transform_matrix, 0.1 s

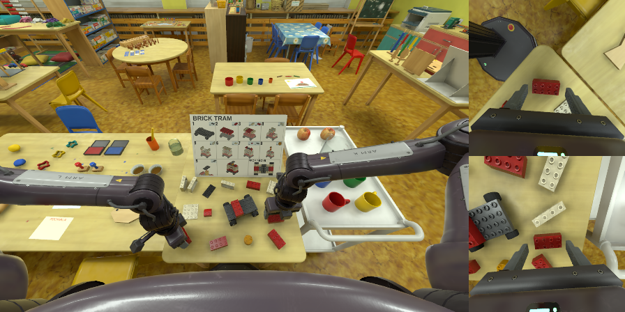R 346 -170 50, 0 0 -100, 11 -99 0, 76. L 278 197 50, 0 0 -100, 78 63 0, 76. Base. Head -1 50. Camera 132 -1 670, 64 -1 -77, -1 -100 0
right matrix: 0.994 0.108 -0.003 0.346 0.108 -0.994 0.002 -0.170 -0.002 -0.002 -1.000 0.050; gripper: 0.076
left matrix: -0.628 0.778 -0.003 0.278 0.778 0.628 0.001 0.197 0.003 -0.002 -1.000 0.050; gripper: 0.076
base: 0.000 0.000 0.000
head: -0.013 0.874

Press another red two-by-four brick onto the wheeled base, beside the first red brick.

right matrix: 0.994 0.108 -0.002 0.346 0.108 -0.994 0.004 -0.170 -0.002 -0.004 -1.000 0.051
left matrix: -0.627 0.779 -0.002 0.278 0.779 0.627 0.001 0.196 0.002 -0.001 -1.000 0.050
